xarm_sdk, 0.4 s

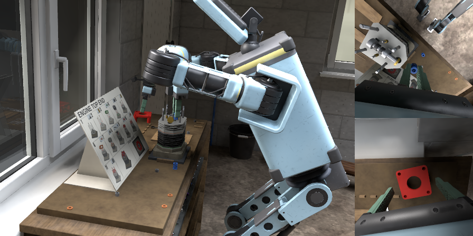R 653 -464 97, 17 4 -98, 21 -98 0, 108. L 382 40 236, 0 0 -100, -47 88 0, 16. Base. Camera 128 1473 665, 16 -94 -29, -98 -19 7
right.set_servo_cartesian([653.3, -464.1, 97.3, 180.0, -10.2, 12.0])
right.set_gripper_position(837)
left.set_servo_cartesian([382.1, 39.9, 236.0, 179.9, -0.3, -152.0])
left.set_gripper_position(125)
base.move(0.0, 0.0, 0.0)

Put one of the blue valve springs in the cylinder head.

right.set_servo_cartesian([653.5, -464.3, 98.2, 180.0, -10.3, 12.0])
left.set_servo_cartesian([424.8, -39.2, 265.0, 180.2, -0.2, -172.3])
left.set_gripper_position(0)
base.move(0.1, 0.0, 0.0)
